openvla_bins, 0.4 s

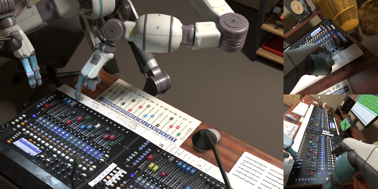R -400 -87 1672, 2 71 70, 49 60 -63, 119, tips 21 -14 152, 30 130 154, 6 130 155. L -186 -25 1857, 3 72 70, 59 -57 57, 0, tips 44 -96 117, 40 -136 149, 7 -50 80. Camera 1378, -2 -71 -70

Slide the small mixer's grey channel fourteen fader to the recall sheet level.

128 128 128 128 128 128 255 128 128 128 128 128 128 128 128 128 101 150 102 128 128 128 0 128 128 128 128 128 128 128 128 128
